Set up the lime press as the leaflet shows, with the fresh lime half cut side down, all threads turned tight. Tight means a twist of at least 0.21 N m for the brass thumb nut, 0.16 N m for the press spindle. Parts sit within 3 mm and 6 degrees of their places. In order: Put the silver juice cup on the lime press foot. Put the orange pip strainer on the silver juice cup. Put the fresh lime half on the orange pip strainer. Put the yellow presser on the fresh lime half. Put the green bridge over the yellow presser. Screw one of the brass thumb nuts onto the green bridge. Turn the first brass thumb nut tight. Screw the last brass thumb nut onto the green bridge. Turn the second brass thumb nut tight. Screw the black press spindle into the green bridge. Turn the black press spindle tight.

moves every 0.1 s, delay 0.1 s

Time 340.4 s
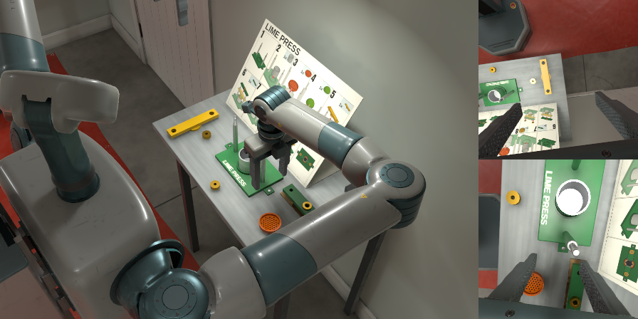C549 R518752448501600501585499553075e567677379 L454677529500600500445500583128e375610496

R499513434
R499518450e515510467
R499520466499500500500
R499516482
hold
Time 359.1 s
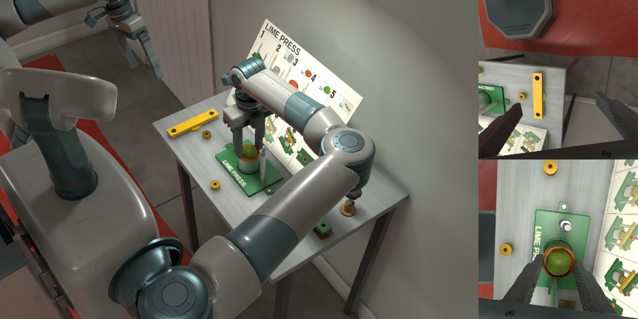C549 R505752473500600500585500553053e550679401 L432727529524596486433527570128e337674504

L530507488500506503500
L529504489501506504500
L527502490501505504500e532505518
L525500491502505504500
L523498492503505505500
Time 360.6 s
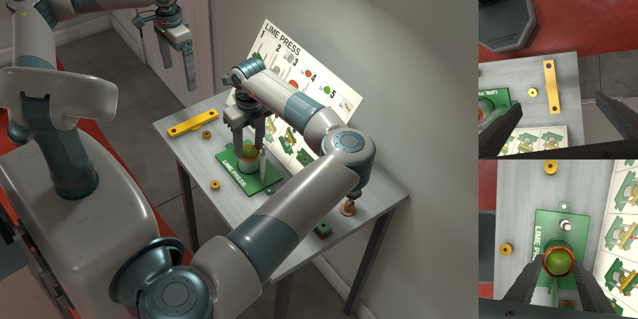C549 R505752473500600500585500553053e550679401 L456727522505600494443508582128e368669519

L505493500504501503500e514491503
L504494500503501502500e511492502
L503495500503501502500e509491501
L502496500e507493501
L501496499
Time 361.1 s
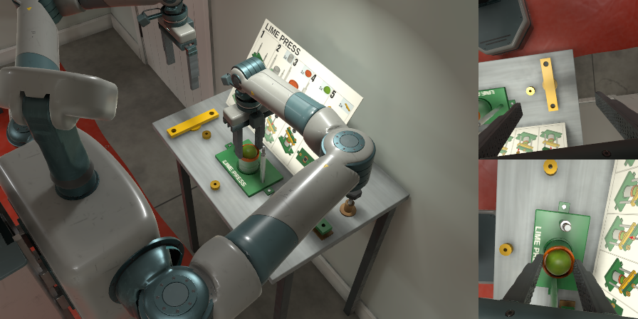C549 R505752473500600500585500553053e549679401 L458725523501600499445501583128e373665520

hold
hold
hold
R500490498 L501507497501500501491
R500479498 L502517495501500501476
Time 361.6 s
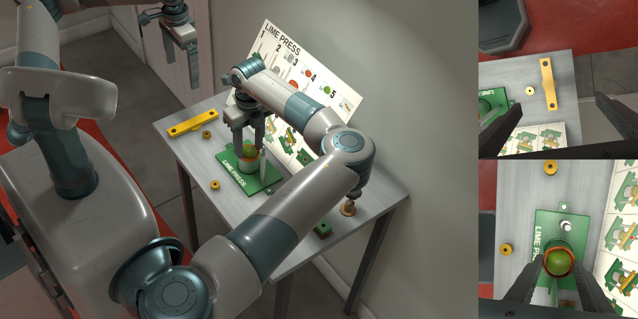C549 R505752473500600500585500553053e549679401 L458724523500600499445501584126e373664520

R503463495 L504532492
R507453490 L506543490501500500483
R516449480 L507553488
R525451470 L508558487500500500478
R533460460 L507559487e511519504
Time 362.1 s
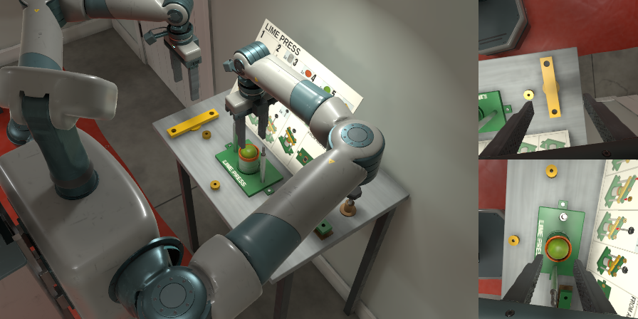C549 R507739471500600501585499553053e552671398 L460736521499600500445499583087e375668521

R539469453 L506555489500500499489e511517502
R542478449499499500500 L504546492
R544485447 L502535495
R544487446e532495446 L501520497
R544489446e530493443
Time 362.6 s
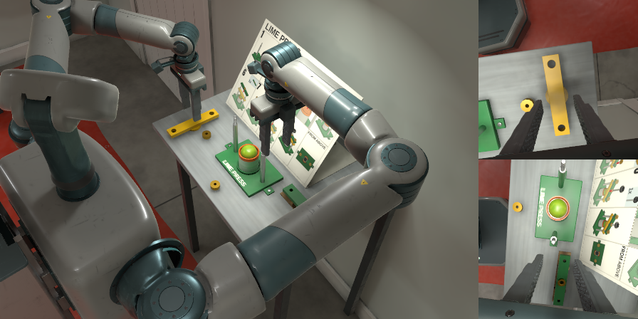C549 R523727452500600501585499553053e565665381 L462758517500600500445500584054e379674522

R545490445e528496441
R545491445e525499440
R545491446e522500439
R544492446
R542496449
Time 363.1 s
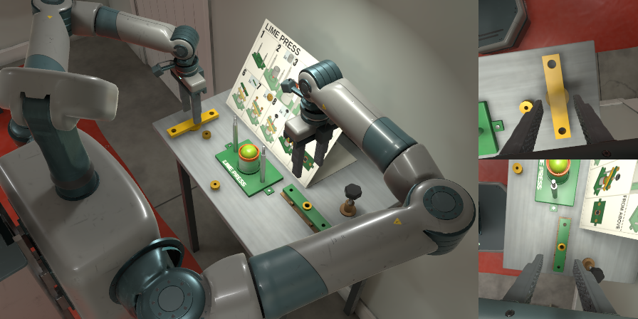C549 R539724433500600501585499553053e576663357 L462760517500600500445500584054e379675522

R539500453499499500500
R529508463
R520513475
R510512487
R504507494
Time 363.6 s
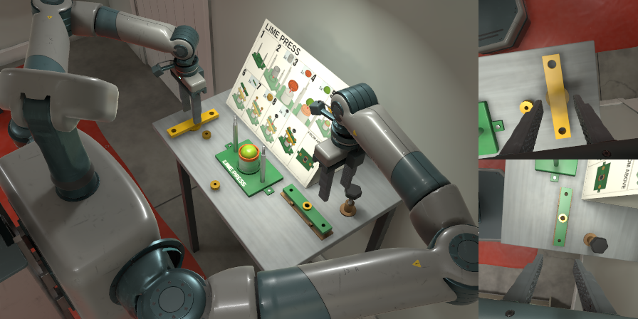C549 R553725417500600500584500554053e581665337 L462760517500600500445500584054e379675522

R501502497500500500500
hold
hold
hold
L500507498
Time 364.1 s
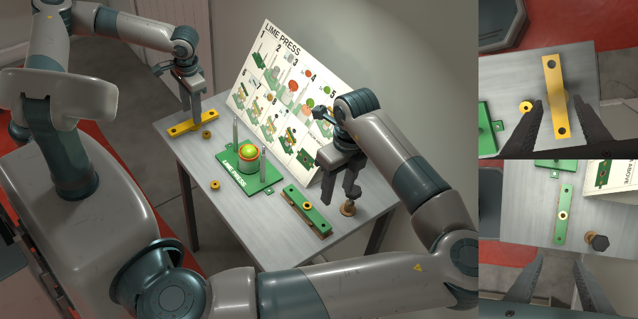C549 R554727416500600500584500554053e581667335 L462760517500600500445500584054e379675522

L501515497
L501522497
L500522498
L500516499
hold
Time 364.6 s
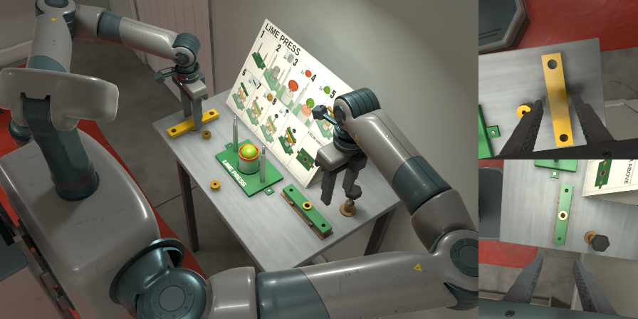C549 R554727416500600500584500554053e581667335 L463766517500600500445500584054e380677522

R499499499
L500500498500500500460
L500499498500500500460
L500499498500500500461
hold
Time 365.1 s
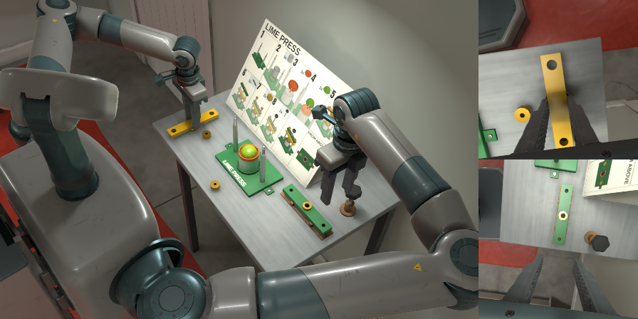C549 R554727416500600500584500554053e581667336 L462768517500600500445500584032e381678522

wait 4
L500489499500502500500
L500478499500505500500
L500461499500512500500
L500448499500519500500
L501438497500526500500
L504432494500531500500e503474499
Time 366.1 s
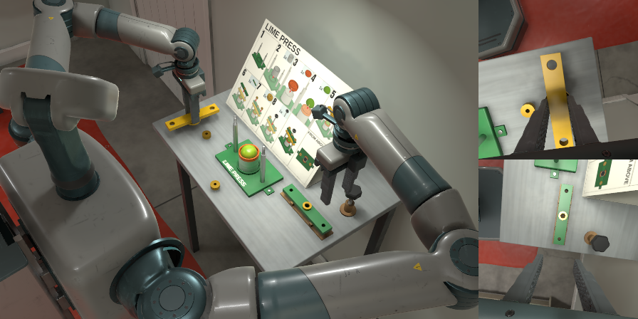C549 R554727416500600500584500554053e581667336 L463761517500600500451500587031e379675522

L511432487500535500500
L519435480500538501500
L528445470500539501500
L536455462500539501500
L543469455500537500500
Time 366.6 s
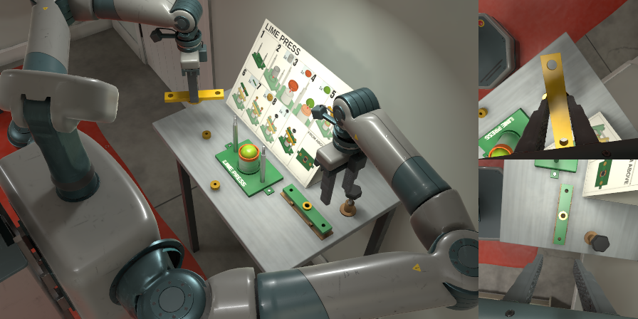C549 R554727416500600500584500554053e581667336 L466736513500600500493500600031e383666522

L547478451500535500500e562482501
L549485450500533500500
L549488448500532500500
L549491448500529499500
L549493448500527499500
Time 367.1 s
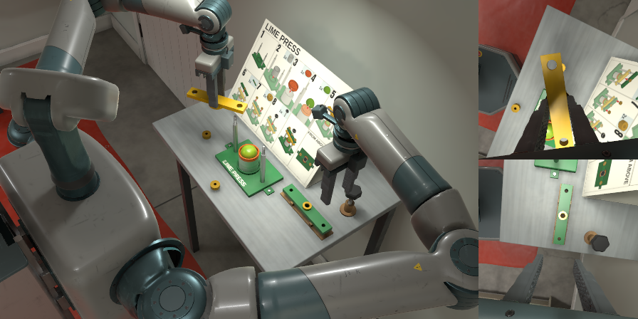C549 R554727416500600500584500554053e581666336 L485725494499600501545500589031e406659523

L547497451499527499500e564495487
L542501455499528500500e559498486
L532508466499527500500e544502489
L520513478500524499500
L509511489500516499500
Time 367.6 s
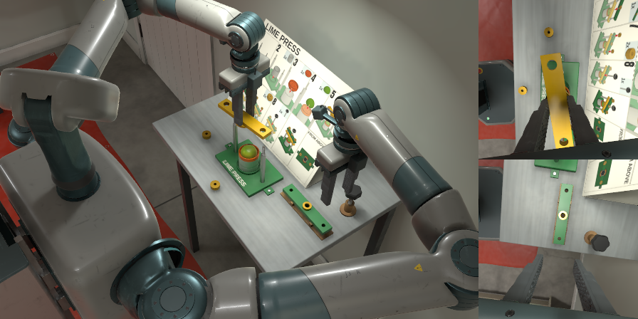C549 R554727416500600500584500554053e581667336 L503725476499600500575501566031e430657518

L503507495500509499500
hold
hold
hold
hold
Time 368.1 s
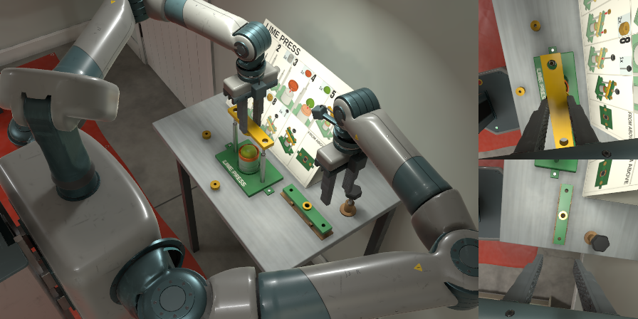C549 R554727416500600500584500554053e581666336 L506728473500600500584500555031e433659517

hold
hold
L498498500
L498499501
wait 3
L499498499
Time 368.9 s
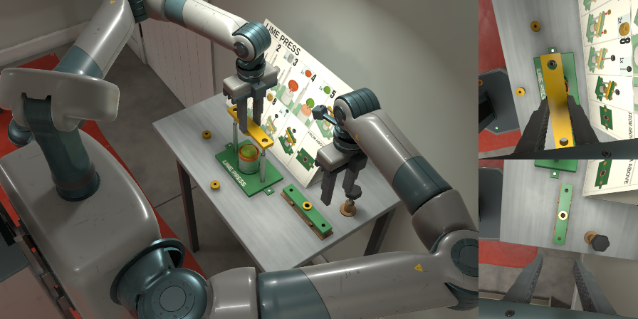C549 R554727416500600500584500554053e581666335 L505728473500600500584500555031e433659517

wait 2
L499504499
L498510499
L498517499
L498521499
L499521499
L499519499
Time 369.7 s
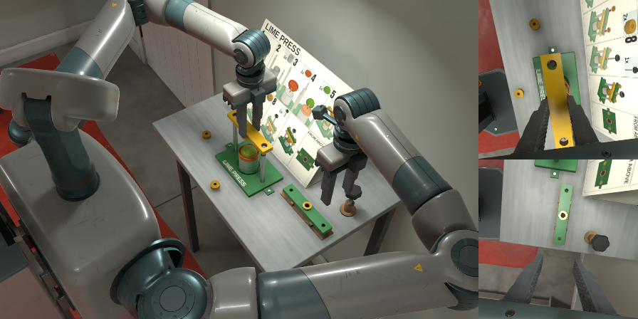C549 R554727416500600500584500554053e581666336 L505734473500600500584500555031e433661518

L499516499
L499513499
L499508499
hold
hold
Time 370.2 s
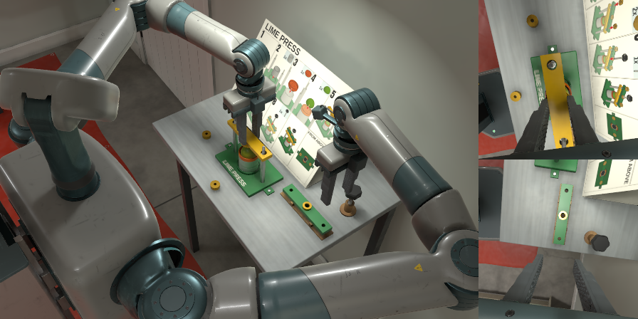C549 R554727416500600500584500554053e581666336 L505740473500600500584500555031e433666518

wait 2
L499504500
L499510500
L499515500
L499516499
L500511499
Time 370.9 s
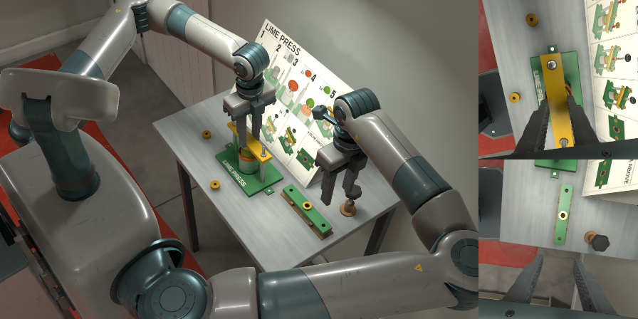C549 R554727416500600500584500554053e581666336 L505743473500600500584500555031e433667518

L499506499
hold
hold
hold
hold
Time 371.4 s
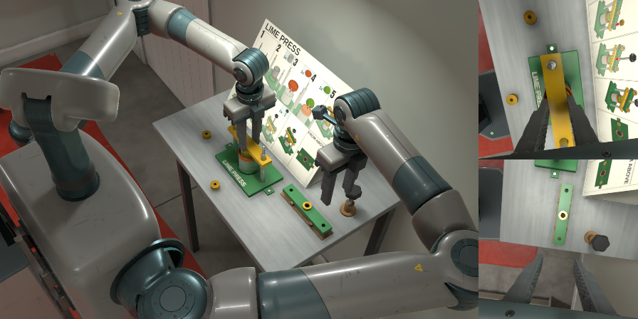C549 R554727416500600500584500554053e581666336 L505746473500600500584500555031e433669518

L499500499500500500516
hold
hold
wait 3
R496506504 L500490500
R492513510 L499479500500497500500
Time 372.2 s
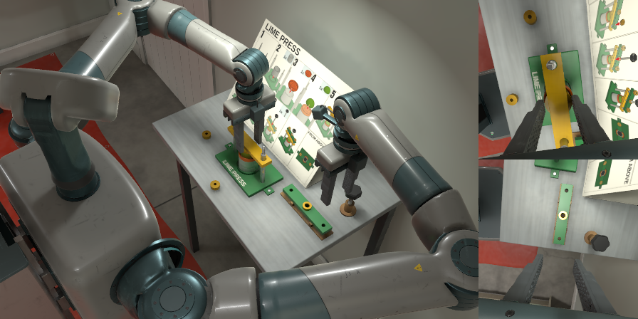C549 R554727416500600500584500554053e581667336 L505746473500600500584500555047e433670518

R487524518 L498463501500490500500e497478499
R482533525 L494453505500481500500e492471499
R479541531 L485453517500473500500
R477546533 L473460530500468500500
R478547532 L463472541500466500500
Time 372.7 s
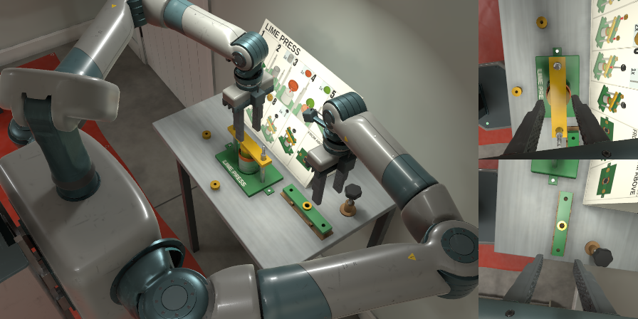C549 R549736423500600499584500554053e580672344 L504734475500600500574500567047e431662518

R480546528 L457482548500467500500
R486539520e493522523 L455488551500468500500e440499509
R491531511 L454490552500469501500e439501507
R496520505 L453491552500469501500e442500503
L454491552500469501500
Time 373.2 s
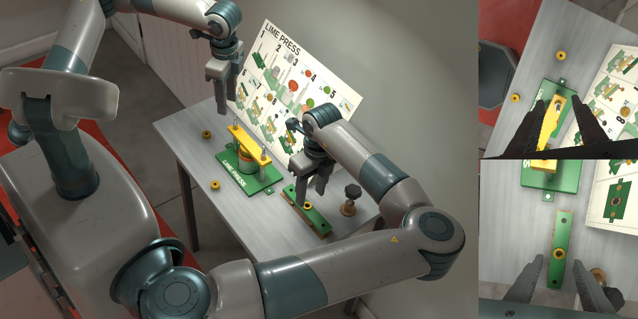C549 R543753433500600499584501554053e577681356 L488726493500600500538500593047e408659522

L454491552501469500500
L454491552501469500500
L454491552501469500500
L454492551500469501500
L457495549500470501500
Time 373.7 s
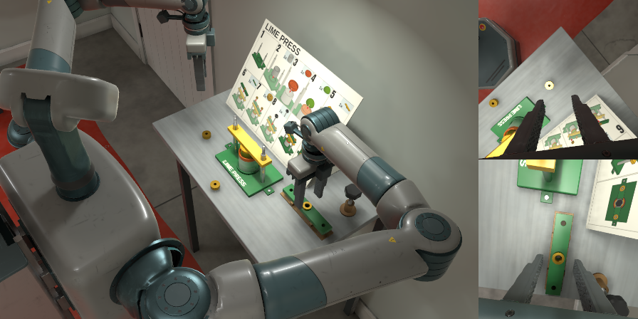C549 R542756434500600500584500554053e577683356 L470723514501600500496500600047e385661522

R500499498 L461501543500471501500e468506494
L471509531501476501500
L482515519501481500500
L492513508
L497508503501494500500
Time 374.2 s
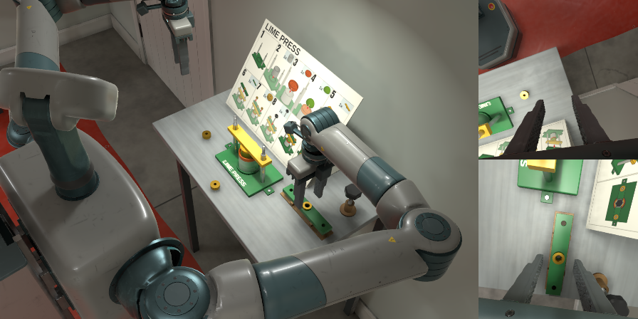C549 R542756434500600500584500554053e577683356 L457724530500600500461500592047e372664520

hold
hold
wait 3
L500499498
L501498497
hold
